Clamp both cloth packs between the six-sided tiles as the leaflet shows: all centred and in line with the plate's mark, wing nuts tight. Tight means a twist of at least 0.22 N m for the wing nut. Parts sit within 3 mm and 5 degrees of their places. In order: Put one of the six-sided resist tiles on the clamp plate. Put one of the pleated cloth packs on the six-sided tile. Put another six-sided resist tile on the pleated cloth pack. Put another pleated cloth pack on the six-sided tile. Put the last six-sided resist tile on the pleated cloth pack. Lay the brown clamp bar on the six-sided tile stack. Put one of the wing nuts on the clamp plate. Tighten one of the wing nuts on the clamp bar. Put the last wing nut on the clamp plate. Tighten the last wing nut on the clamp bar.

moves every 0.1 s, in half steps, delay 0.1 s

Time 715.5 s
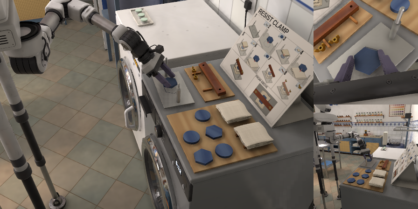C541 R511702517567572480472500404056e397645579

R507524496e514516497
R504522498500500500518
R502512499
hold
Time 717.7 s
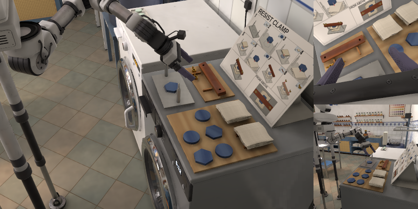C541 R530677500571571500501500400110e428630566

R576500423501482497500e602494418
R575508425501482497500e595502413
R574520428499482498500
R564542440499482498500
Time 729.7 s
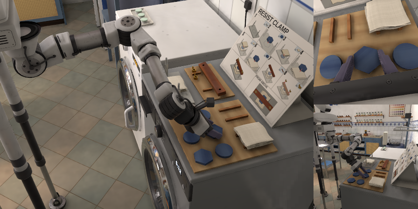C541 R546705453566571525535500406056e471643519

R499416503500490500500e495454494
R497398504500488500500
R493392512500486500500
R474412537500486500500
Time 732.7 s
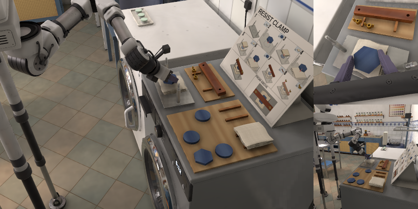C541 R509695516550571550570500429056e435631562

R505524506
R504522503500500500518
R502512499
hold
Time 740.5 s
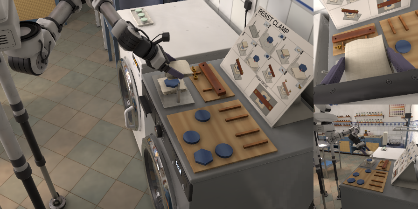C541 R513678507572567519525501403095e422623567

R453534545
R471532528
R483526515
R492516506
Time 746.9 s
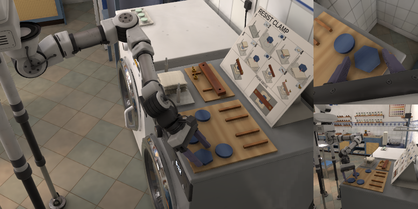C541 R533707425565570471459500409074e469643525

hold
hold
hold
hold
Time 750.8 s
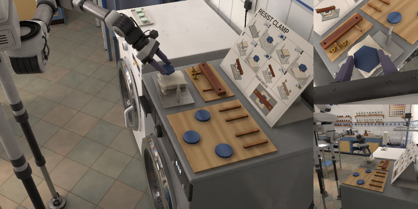C541 R507687518568570481473500404056e391632577

R517526494500500500500
R509524496
R504520498500500500518
R502514499
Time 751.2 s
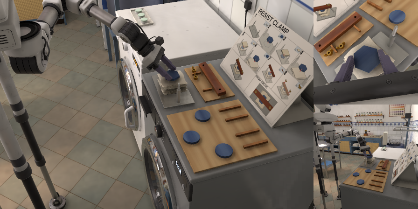C541 R511692516568570481473500404056e397637578

hold
hold
hold
hold
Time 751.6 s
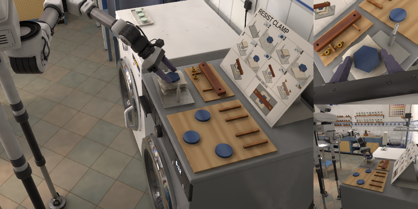C541 R511694516568570481473500404074e398638578

hold
hold
R502498499
R504496498498500501469
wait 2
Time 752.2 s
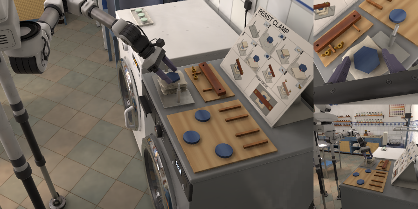C541 R511694516568570480473499404074e398638578

R502500499
hold
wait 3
R499496503
R499494503
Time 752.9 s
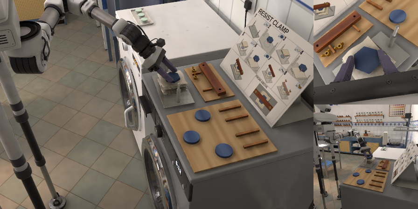C541 R512694516568570480473499404056e398638578

R500498500
R500506500498500501518
hold
hold
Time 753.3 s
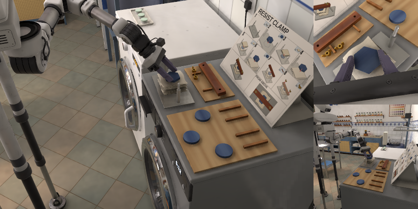C541 R512694516568571480473499404056e398638578

R500502500
hold
hold
hold
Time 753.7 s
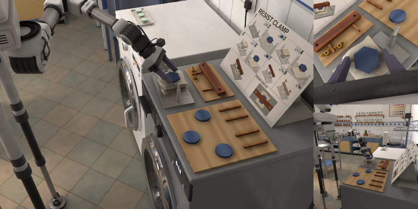C541 R512694516568571480473498404074e398638578

hold
R502484499502508499500
R506470499504518498480
R525462506505534497500
R551468513505546497500
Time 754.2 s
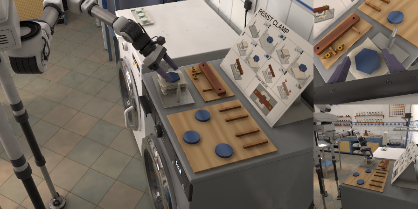C541 R512691516567570477467500405074e398635577

R579478519505552496500e560562499
R594492523504554494500
R599504525505552496500
R599508525506550495500
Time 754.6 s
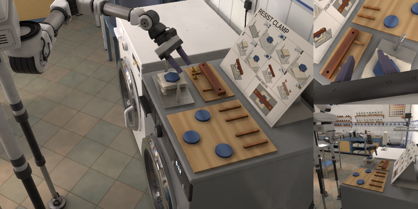C541 R526686519558570457438503422054e408644577

R594514523506550495500
R586522525506550495500
R568530520506548495500
R552534515506544495500
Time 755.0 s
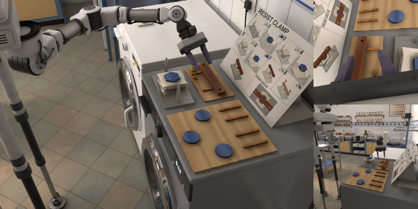C541 R545689524541569441414508449054e431656568

R531532509505534496500
R516526505503524496500
R506516504
R504506503502504499500
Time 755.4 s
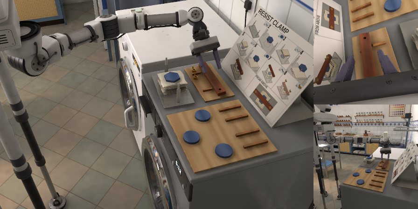C541 R552695526527569433404512473054e447659556

hold
hold
hold
R500514500501498497500
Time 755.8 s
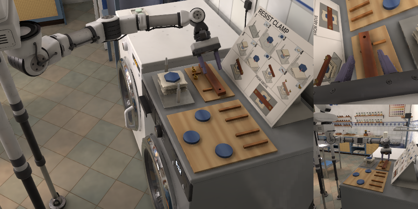C541 R553695526526570433404512475054e448659555

R501528497504498494500
R503538496
R504534498503500496500
R504532500
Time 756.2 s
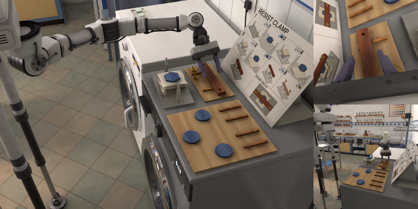C541 R553701526529570435405515474054e446662556

R503526501
R502516499
R500506500
hold
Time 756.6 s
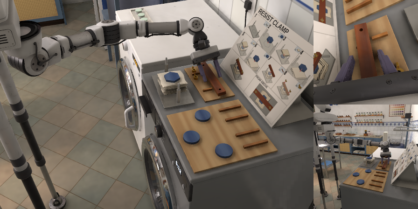C541 R554705526529570435405516474054e447664555

R500500500500500500466
R500500500
hold
hold
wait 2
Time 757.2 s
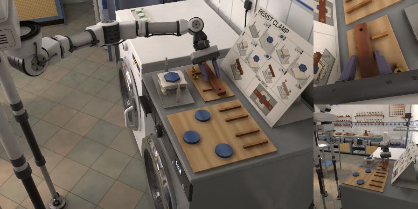C541 R554705526529570435405516474035e447665555

hold
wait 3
R500482500
R497462499499500503500
R481438494498500505500
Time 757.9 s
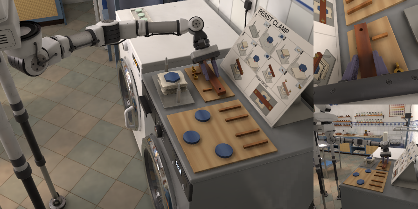C541 R554703526529570435405516474033e447664556

R463424487498500510500
R437422480496502511500
R417426472496502511500
R404438467496502511500
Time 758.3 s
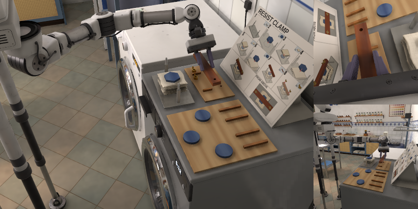C541 R544689523525571434404509474033e442658560

R404446467496502511500
R412462470496502511500
R424476473496502511500
R444490481497502508500
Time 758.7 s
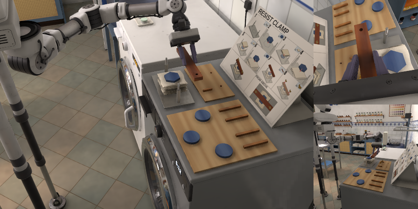C541 R526679516519572433403502475033e428654569

R461498488498502505500e477496511
R479504493497502504500e487494506
R492506497e496498502
Re500502500
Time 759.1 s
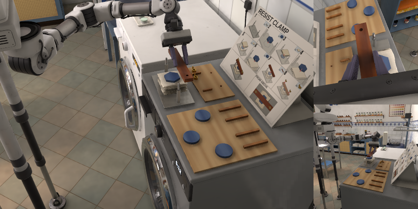C541 R519679514516571432403498476033e422653572

hold
hold
hold
hold
R489498496
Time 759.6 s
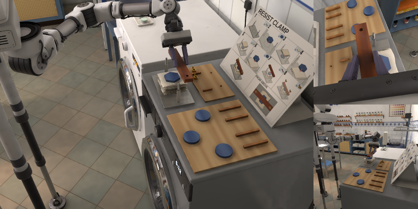C541 R519679514516571431403498476033e422653572

R478498495
R468498494502500499500
R465498493
R472504494
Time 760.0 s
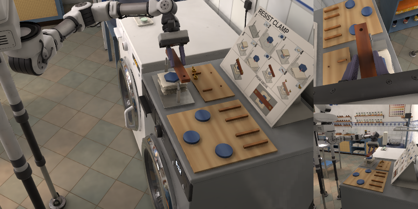C541 R515679513516571432403499476033e419653574

R483510497
R495510498
hold
hold
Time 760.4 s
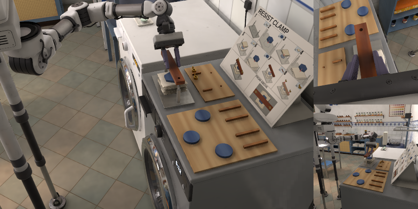C541 R511681512516572432403499476033e416654575

hold
R498502501499502498500
R499506503
R499510503
R500510500
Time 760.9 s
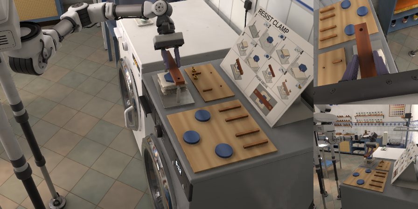C541 R511681512516571432403499477033e416655575

R500512500
R500512500
R500512500
R500512500
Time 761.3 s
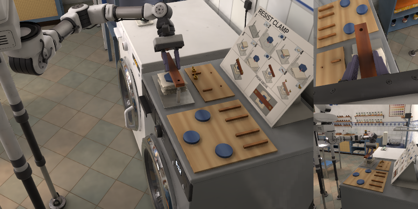C541 R511684512516571432403499477033e416656575

R500512500
R500512500
R500512500
R500512500
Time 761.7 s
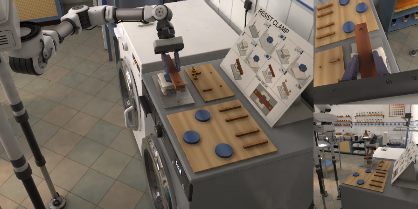C541 R511686512516571432403499477033e415657575

R500512500
R500512500
R500512500
R500512500
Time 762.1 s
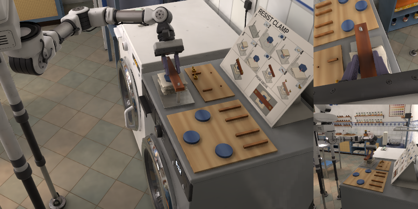C541 R511689512516571432403499477033e415659575

R500510500
R498506501
hold
hold
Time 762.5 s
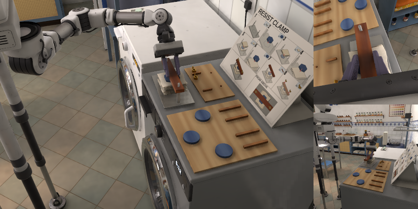C541 R511690512516571432403499477033e415659575

hold
R500500500
hold
hold
hold
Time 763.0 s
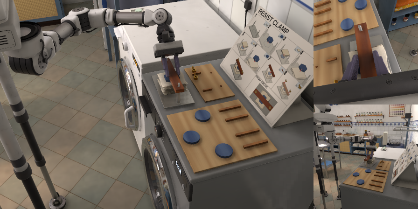C541 R511690513516571432403499477033e415660575

R500502500500500500521
hold
hold
hold
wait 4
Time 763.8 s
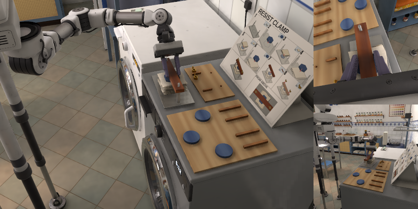C541 R511690513516571432403499477044e415660575

R500498500
hold
hold
hold
R503490501503486505500
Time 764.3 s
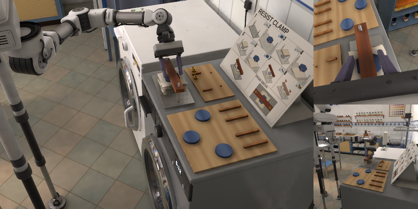C541 R511690513516571432403499477054e415660575

R504480505507472514500
R512470512513456522500
R523472520518446527500
R536480529519440529500
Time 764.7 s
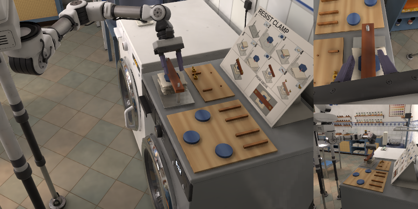C541 R513686514522578441411491455054e414652575

R546492535519440529500
R551502540519440529500
R548506539519440529500
R543512537519438529500
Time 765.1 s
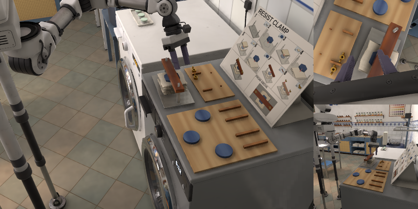C541 R522685521525589462440483422054e420635571

R539518534519438529500
R536528533519438531500
R533536531519440531500
R528542529520442528500
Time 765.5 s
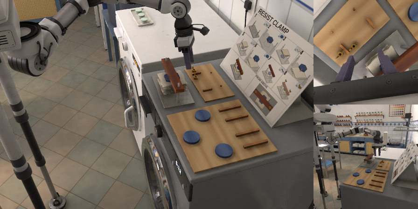C541 R530690528516597483482486403054e432624562

R523544524520446526500
R516538519514456520500
R510530511510470515500
R504516507506484508500
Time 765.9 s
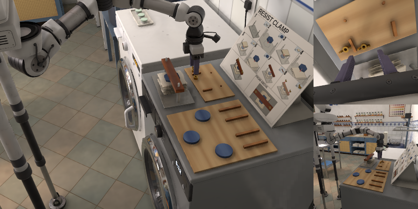C541 R534698532502600498518497402054e445624552

hold
R500500500
hold
hold
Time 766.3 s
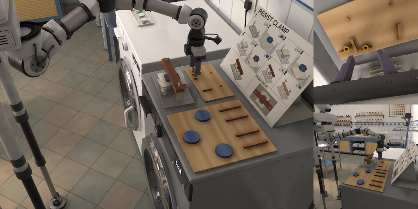C541 R534699533500600500522500402054e447625550

R502510499
R504520498500498500500
R503530496
R501530497
R499526498
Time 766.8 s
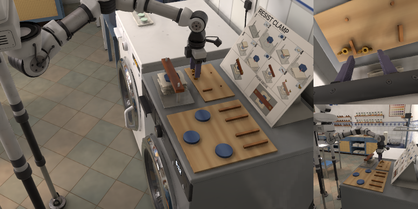C541 R535702533500600500523500403054e448627550

R500520500
hold
hold
hold
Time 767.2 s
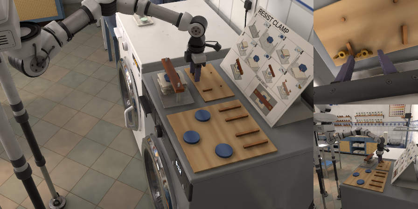C541 R535707532500600500523500403054e449629550

R500500500500500500472
hold
hold
hold
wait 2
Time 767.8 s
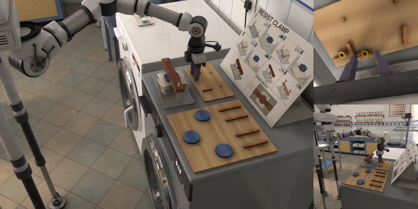C541 R535707532500600500523500403038e449629550

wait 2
R500484500
R499464498
R493436490
R485422474
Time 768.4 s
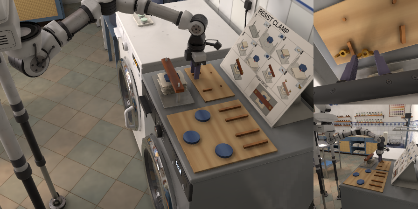C541 R535704532500600500523500403038e448627550

R471424450e476474510
R457434425e476502523
R447444415e478510524
R445448411e486508516
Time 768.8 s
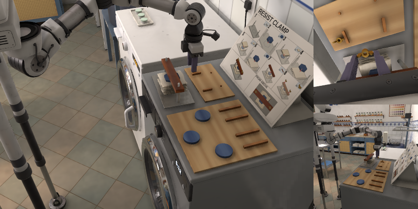C541 R529689523500600500523500403038e444622552

R446456408498500501500e490498507
R447466410e498500501
R451478419e504508500
R460490433e506510499
